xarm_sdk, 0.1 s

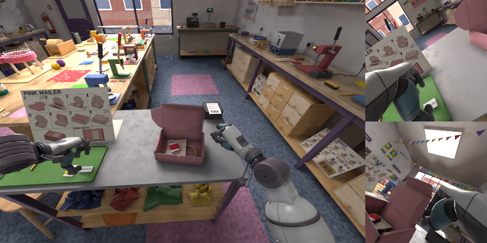R 617 -147 139, 68 40 -62, 54 30 78, 0, tips 20 48 154, 25 63 155, 9 54 93. L 520 428 84, 0 -1 -100, -100 -6 0, 34, tips 24 -20 139, 23 -95 140, 9 -55 93. Base. Head 0 42. Camera 197 -1 603, 74 0 -67, 0 -100 0
right.set_servo_cartesian([616.9, -147.2, 139.2, 128.3, -0.8, 119.9])
right.set_gripper_position(0)
right.move_thumb(19.8, 47.7, 154.4)
right.move_index(25.5, 63.4, 154.7)
right.move_middle(8.7, 53.9, 93.0)
left.set_servo_cartesian([520.1, 428.2, 83.8, 180.0, -0.7, -86.8])
left.set_gripper_position(245)
left.move_thumb(23.6, -20.2, 138.6)
left.move_index(23.3, -95.3, 140.4)
left.move_middle(8.8, -54.5, 92.8)
base.move(0.0, 0.0, 0.0)
head.move(0.0, 42.0)

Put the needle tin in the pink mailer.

right.set_servo_cartesian([617.3, -146.8, 139.1, 128.4, -0.8, 119.9])
right.set_gripper_position(4)
right.move_thumb(21.0, 51.1, 153.7)
right.move_index(25.0, 64.0, 155.2)
right.move_middle(8.7, 54.0, 92.7)
left.set_servo_cartesian([521.5, 446.1, 62.3, 180.0, -0.4, -86.8])
left.set_gripper_position(246)
left.move_thumb(23.1, -20.0, 138.8)
left.move_index(23.2, -95.4, 140.1)
left.move_middle(8.9, -54.5, 92.9)
base.move(0.1, 0.1, 0.0)
